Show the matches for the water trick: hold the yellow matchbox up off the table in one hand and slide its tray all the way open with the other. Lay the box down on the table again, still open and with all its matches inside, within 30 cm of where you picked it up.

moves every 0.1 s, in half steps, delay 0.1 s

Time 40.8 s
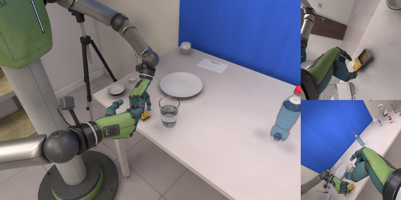C541 R483612370519520596598501481029t515516624i515577625m506544574r491540566l479539559e366607323 L487668426527587460581502559029t515483624i515422626m506456565r490458558l478459552e458612530

L490422516l501500503e512462532
L482418522m500500504l500499503
L476420526m500500502r500500502l500500502
L478434524r500500502
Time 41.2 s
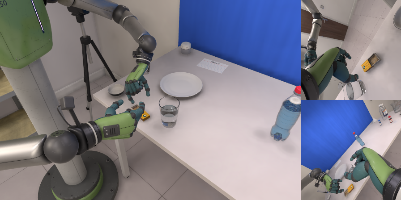C541 R483612370519520596598501481029t515516624i515577625m506544574r491540566l479539559e366607323 L484651430528587460580502559041t515492624i515415625m506457573r490460563l478459557e460604537

L482450520m500500501r500500502
L490472512r500500502l501500501
Ll501500501
hold
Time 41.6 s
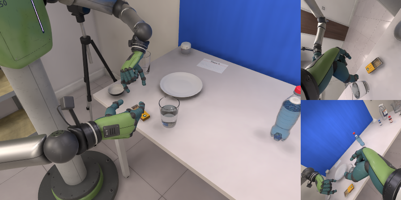C541 R483612370519520596598501481029t515516624i515577625m506544574r491540566l479539559e366607323 L481642434528587460580502559041t515492624i515415625m506457574r490460565l478460558e459599542

Ll500501501
hold
hold
hold
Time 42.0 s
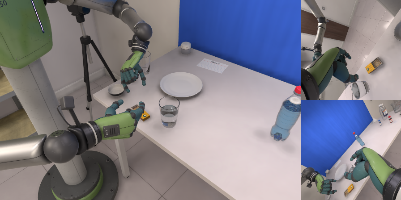C541 R483612370519520596598501481029t515516624i515577625m506544574r491540566l479539559e366607323 L481642434527587460581502559041t515492624i515415625m506457574r490460566l478461560e459599542

hold
hold
hold
hold
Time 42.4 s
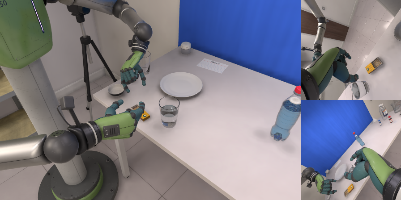C541 R483612370519520596598501481029t515516624i515577625m506544574r491540566l479539559e366607323 L481642434527587460581502559041t515492624i515415625m506457574r490460566l478461560e459599542

hold
hold
hold
hold
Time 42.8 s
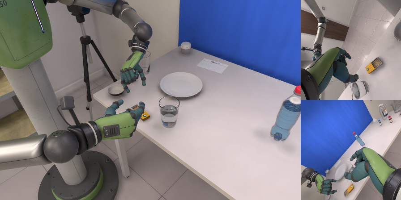C541 R483612370519520596598501481029t515516624i515577625m506544574r491540566l479539559e366607323 L481642434527587460581502559041t515492624i515415625m506457574r490460566l478461560e459599542

hold
hold
hold
hold
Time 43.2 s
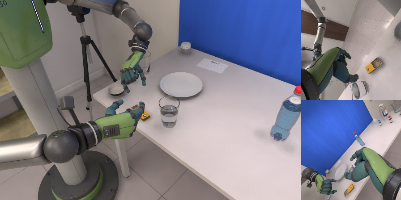C541 R483612370519520596598501481029t515516624i515577625m506544574r491540566l479539559e366607323 L481642434527587460581502559041t515492624i515415625m506457574r490460566l478461560e459599542

done
